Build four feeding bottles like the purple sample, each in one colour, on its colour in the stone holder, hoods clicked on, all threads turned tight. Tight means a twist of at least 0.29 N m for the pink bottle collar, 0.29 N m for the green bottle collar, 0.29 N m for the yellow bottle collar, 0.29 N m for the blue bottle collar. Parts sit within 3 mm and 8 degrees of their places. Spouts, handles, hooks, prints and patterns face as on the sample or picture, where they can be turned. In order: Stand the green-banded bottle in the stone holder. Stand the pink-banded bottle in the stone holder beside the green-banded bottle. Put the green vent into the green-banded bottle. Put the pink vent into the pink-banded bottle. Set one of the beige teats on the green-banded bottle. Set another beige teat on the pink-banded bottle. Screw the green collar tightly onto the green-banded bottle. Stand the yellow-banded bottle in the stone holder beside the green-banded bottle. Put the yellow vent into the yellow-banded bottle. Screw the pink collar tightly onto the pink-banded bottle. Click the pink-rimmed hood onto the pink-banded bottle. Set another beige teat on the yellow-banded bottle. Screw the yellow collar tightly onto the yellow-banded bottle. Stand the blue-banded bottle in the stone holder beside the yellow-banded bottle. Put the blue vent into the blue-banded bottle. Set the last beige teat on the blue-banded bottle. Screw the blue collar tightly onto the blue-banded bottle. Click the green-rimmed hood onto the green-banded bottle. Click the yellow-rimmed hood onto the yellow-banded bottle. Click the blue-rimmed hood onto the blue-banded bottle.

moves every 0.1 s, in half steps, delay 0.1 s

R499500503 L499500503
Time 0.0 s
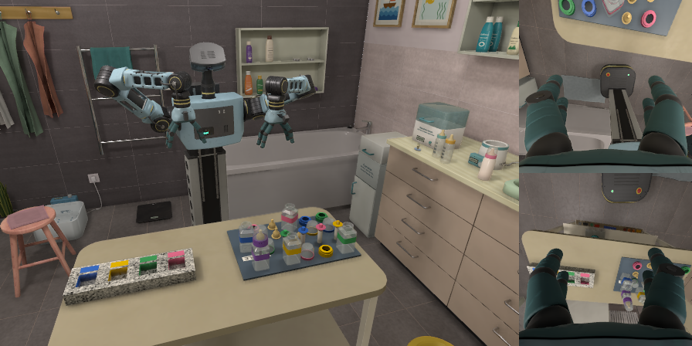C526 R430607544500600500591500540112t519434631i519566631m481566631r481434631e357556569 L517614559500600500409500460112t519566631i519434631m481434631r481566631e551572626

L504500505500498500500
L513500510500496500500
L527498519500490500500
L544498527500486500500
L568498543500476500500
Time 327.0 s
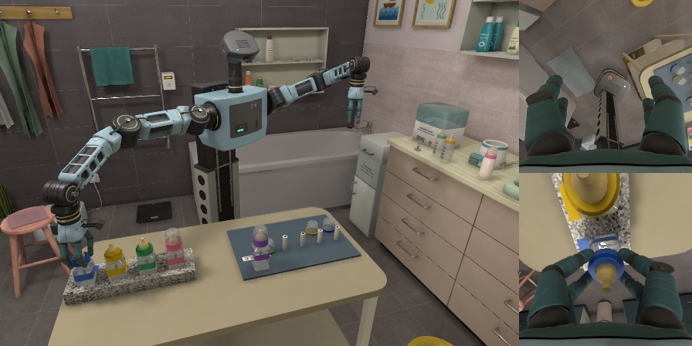C526 R366663442500600500509500400032t518477631i519525631m481525631r481476631e387587513 L606601606500600500478500402112t519566631i519434631m481434631r481566631e580574672

hold
Rt501507498i499487496m499487496r499513496
R501498502500498500500t500503499i499493498m499493498r499507498
R501496502500496500500t499500500i500500501m500501500r500501500
R500496500500488500500t499498500i500502500m500502500r500498500
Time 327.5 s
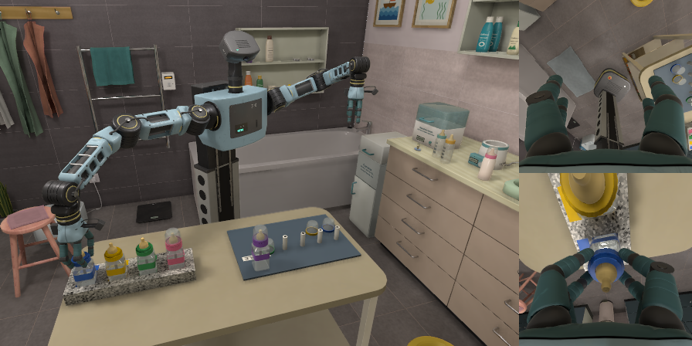C526 R366663442500600500509500400032t519477631i519525631m481526631r481475631e387587513 L606601606500600500478500402112t519566631i519434631m481434631r481566631e580574672

R500496500500480500500t500496500i500504500m500504500r500496500
R500496500500460500500t500492500i500507500m500507500r500493500
R498496501500436500500t500491500i500507500m500507500r500493500e499508498
R498496501500408500500t500495500i500504500m500503500r500496500
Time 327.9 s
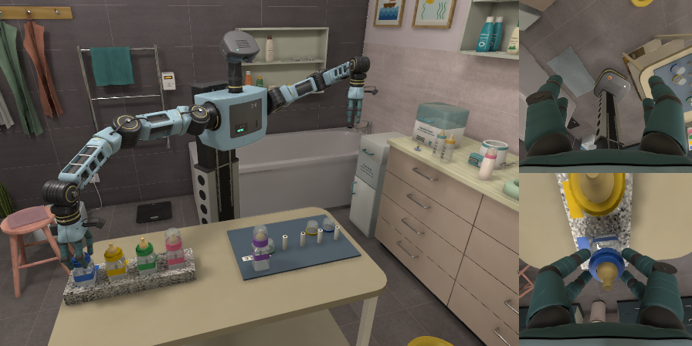C526 R366663442500600500522500402044t518471631i519531631m481531631r481470631e387588513 L606601606500600500478500402112t519566631i519434631m481434631r481566631e580574672

R498496501500384500500i500501500
R501496502500366500500i500499500
R501498502500356500500
R501498502500352500500
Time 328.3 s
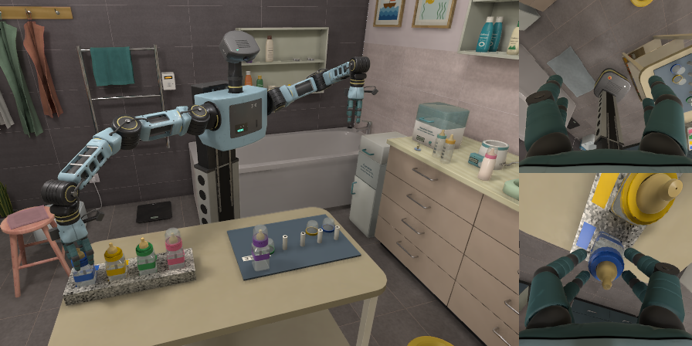C526 R366663442500600500575500433049t518468631i519533631m481533631r481468631e387588513 L606601606500600500478500402112t519566631i519434631m481434631r481566631e580574672

R499498503500352500500
R499498503500352500500
R499498503500352500500
R499498503500356500500e497504503
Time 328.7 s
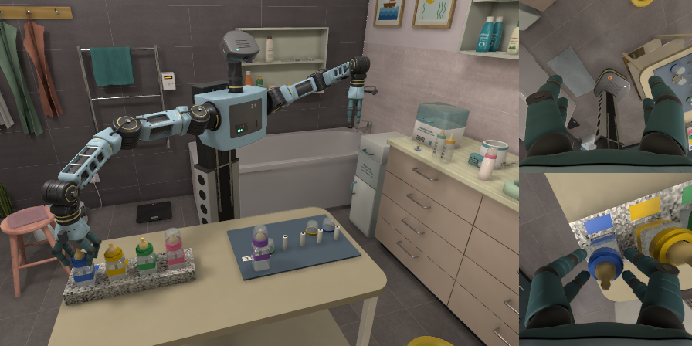C526 R366663442500600500600500508049t518468631i519533631m481533631r481468631e387588513 L606601606500600500478500402112t519566631i519434631m481434631r481566631e580574672

R499498503500362500500
R501498502500378500500
R502498504500398500500
R502498504500428500500
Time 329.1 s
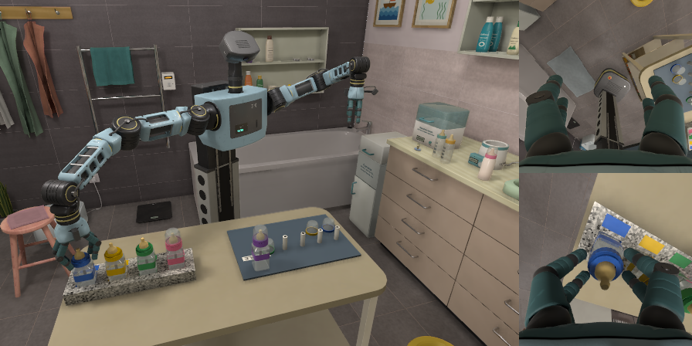C526 R366663442500600500569500572049t518468631i519532631m481533631r481468631e387589513 L606601606500600500478500402112t519566631i519434631m481434631r481566631e580574672

R499498503500458500500
R499498503
hold
hold
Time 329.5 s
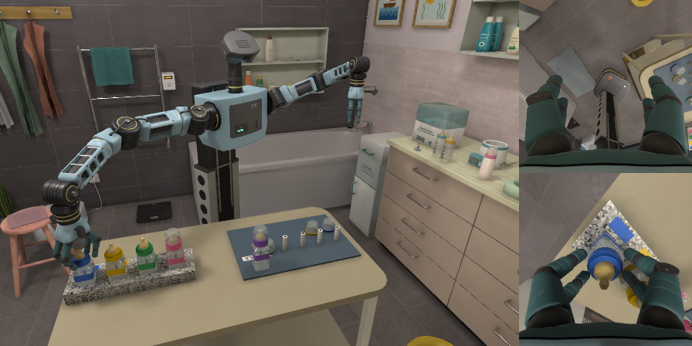C526 R366663442500600500549500587049t518468631i519532631m481533631r481468631e387589513 L606601606500600500478500402112t519566631i519434631m481434631r481566631e580574672

hold
R499500503500504500500t500505500i500495500m500495500r500505500
R499502503500508500500
R501502502500514500500i500495500m500495500r500505500
R501500502500524500500t500504500i500495500m500495500r500505500
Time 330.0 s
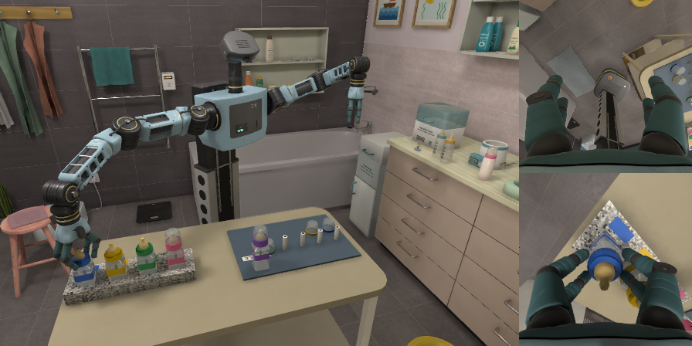C526 R366663442500600501551500586041t518472631i519529631m481529631r481471631e387589513 L606601606500600500478500402112t519566631i519434631m481434631r481566631e580574672

R501498502500542500500t500504500i500495500m500495500r500505500
R499498503500564500500t500504500i500495500m500495500r500505500
R499498503498592501500t500501500i500498500m500499500r500501500
R501498502498616501500t500503499i500493498m500494498r500506498
